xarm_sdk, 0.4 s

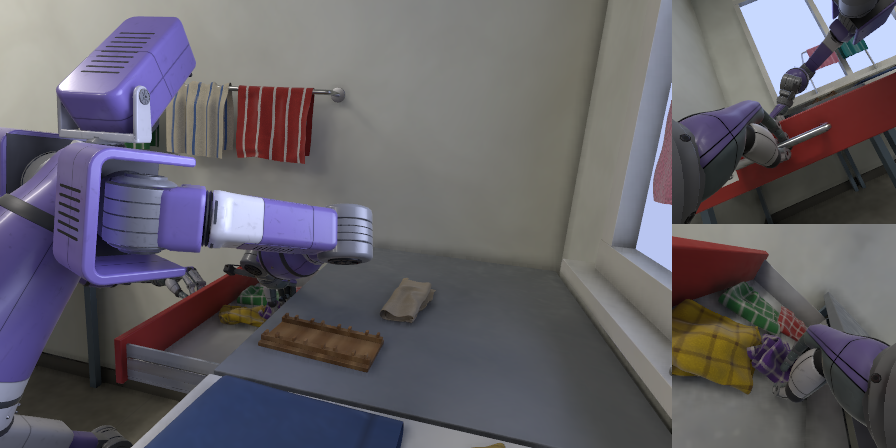R 525 -24 692, 13 -5 -99, 91 41 9, 11, tips 15 28 124, 15 65 125, 7 43 74, -10 40 66. L 404 178 697, 5 -78 -62, -26 59 -77, 0, tips 15 -45 123, 22 -55 125, 4 -51 123, -12 -48 120. Base. Camera -189 -773 1157, 76 62 -21, 64 -76 6
right.set_servo_cartesian([525.4, -24.4, 691.9, 174.6, 5.8, 113.8])
right.set_gripper_position(97)
right.move_thumb(14.7, 28.2, 124.5)
right.move_index(15.1, 65.1, 125.3)
right.move_middle(6.6, 43.3, 74.1)
right.move_ring(-10.2, 40.4, 65.8)
left.set_servo_cartesian([403.7, 177.6, 696.9, -128.8, -10.1, -168.0])
left.set_gripper_position(0)
left.move_thumb(14.5, -45.4, 122.7)
left.move_index(21.6, -55.2, 124.9)
left.move_middle(3.7, -50.8, 123.2)
left.move_ring(-11.7, -48.3, 120.4)
base.move(0.0, 0.0, 0.0)

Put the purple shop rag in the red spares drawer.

right.set_servo_cartesian([524.6, -24.1, 680.6, 174.5, 5.8, 113.8])
right.move_thumb(14.7, 27.9, 124.3)
right.move_index(14.8, 65.6, 125.4)
right.move_middle(6.5, 43.2, 74.1)
right.move_ring(-10.2, 40.5, 65.4)
left.set_servo_cartesian([403.3, 178.1, 698.5, -128.9, -10.0, -168.1])
left.move_thumb(17.3, -61.3, 115.7)
left.move_index(20.4, -47.6, 121.7)
left.move_middle(4.2, -49.0, 122.8)
left.move_ring(-11.7, -48.1, 120.3)
base.move(0.1, 0.1, 0.0)
